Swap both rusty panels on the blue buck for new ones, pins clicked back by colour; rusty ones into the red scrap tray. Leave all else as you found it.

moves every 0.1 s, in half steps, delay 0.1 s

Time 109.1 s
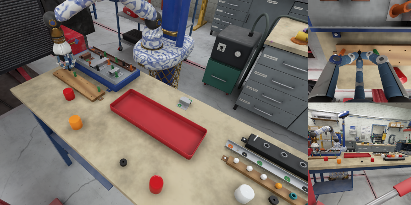C546 R388646457500600499540499408007t500488646i510505646m490505646e456556492

R500518500
hold
Ri483492490m517490489
R500500500t500513493i482493489
hold
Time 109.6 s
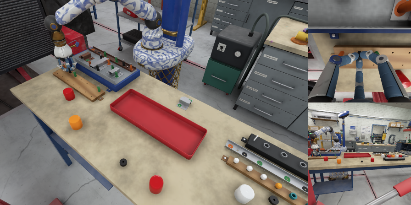C546 R388649457500600499540499408006t500489645i511503646m490505646e455557492

Rt500509495i486495492m513493492
R500498500t500503499i495498498m505497498
R500496500t500499500i501500500m499500500
Rt500499500i501500500m499501500
Rt500498499i501501499m499501499
Rt500498499i502501499m499501499
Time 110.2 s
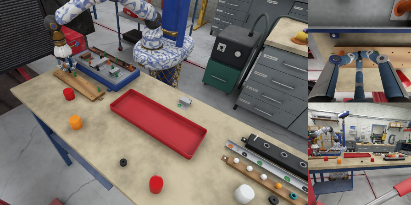C546 R388649457500600499540499408011t500487645i513504646m488506646e455557492

R500498500t500497500i503502500m497501500
R499484502t500498500m498501500e508496496
R501466503t500498501i501502501m498502501
R503446503t500498501i501503501
R509434510t500498501m499502500
